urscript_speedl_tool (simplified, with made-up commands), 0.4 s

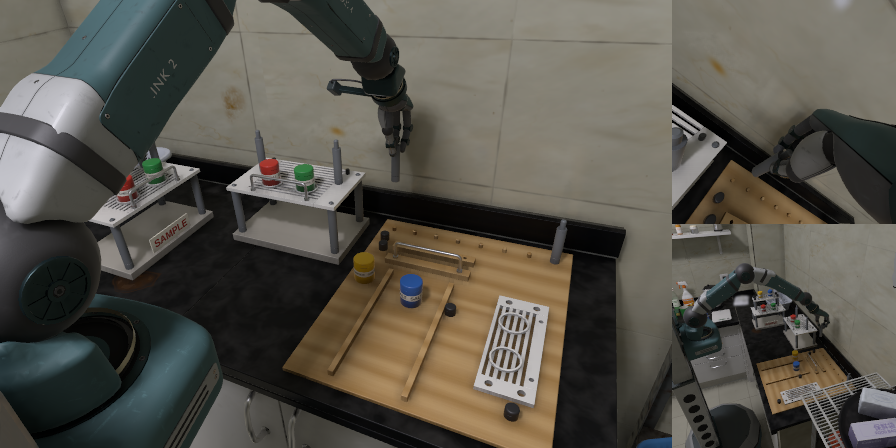R 95 388 895, 0 100 0, 51 0 86, 10, tips 15 36 125, 22 61 127, 4 59 126. Base. Camera 601, -3 53 84, 100 6 0

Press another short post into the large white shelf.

speedl(in_tool([0.229, -0.023, -0.069, 0.00, 0.00, -0.34]), a=5)
rq_move(255)
set_thumb([0.000, 0.000, 0.000])
set_index([0.000, 0.000, 0.000])
set_middle([0.000, 0.000, 0.000])
set_base([0.000, 0.000, 0.000])
